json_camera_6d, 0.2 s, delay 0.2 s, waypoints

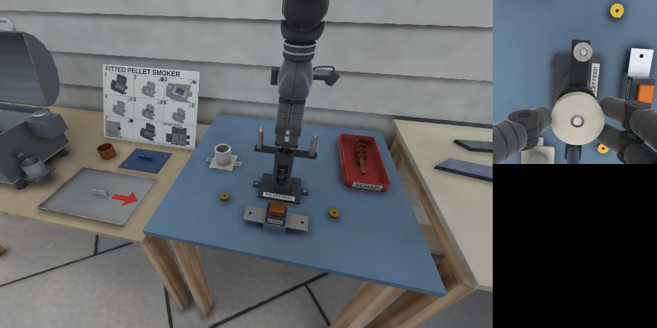R 101 -74 564, 0 76 65, -21 64 -74, 43, tips 0 -33 177, 15 33 178, -15 33 178. Base. Camera 507, 0 -76 -65
{"arm": {"position": [0.101, -0.074, 0.564], "rotation": [0.977, 0.135, -0.162, -0.211, 0.641, -0.738], "gripper": 0.043, "thumb": [0.000, -0.033, 0.177], "index": [0.015, 0.033, 0.178], "middle": [-0.015, 0.033, 0.178]}, "base": [0.000, 0.000, 0.000]}

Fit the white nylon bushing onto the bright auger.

{"arm": {"position": [0.101, -0.067, 0.570], "rotation": [0.977, 0.134, -0.163, -0.211, 0.644, -0.736], "gripper": 0.029, "thumb": [0.000, -0.022, 0.174], "index": [0.015, 0.024, 0.176], "middle": [-0.015, 0.022, 0.176]}, "base": [0.000, 0.000, 0.001]}
